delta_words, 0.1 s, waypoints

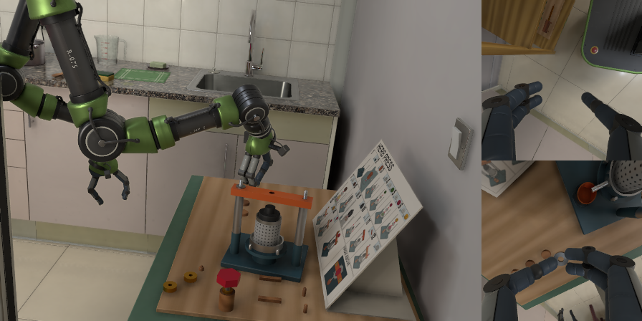R 86 540 1272, -1 100 1, -54 0 -84, 9, tips 0 -14 129, 12 12 131, -12 12 131. L -353 759 1578, 23 97 8, -92 25 -30, 59, tips 0 39 145, 12 -37 146, -12 -37 146. Base. Camera 1500, 3 35 94, 100 -9 0

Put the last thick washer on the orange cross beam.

R right 26 up 27 near 52 tipnear 1 ccw 1 close 9t500502499i500498499m500499499 L right 0 open 1t500500500i500500500m500500500 B500500500
